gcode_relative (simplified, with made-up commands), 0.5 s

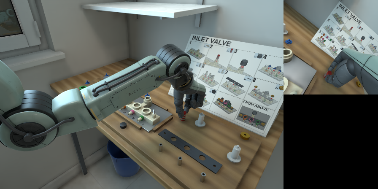R 323 -555 60, 0 0 -100, 62 -79 0, 5, tips 19 39 149, 21 73 150, 8 52 89, -14 49 80. Base. Camera -176 -351 448, 85 -8 -52, -11 -99 -2

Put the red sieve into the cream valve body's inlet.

G91 G1 X0.6 Y1.4 Z11.3 A0.0 B0.0 C0.0 S0.0
M100 (thumb) 0.3 3.8 -1.0
M100 (index) 0.3 -2.7 -1.0
M100 (middle) 0.0 -0.4 -5.5
M100 (ring) 0.0 0.5 -4.7
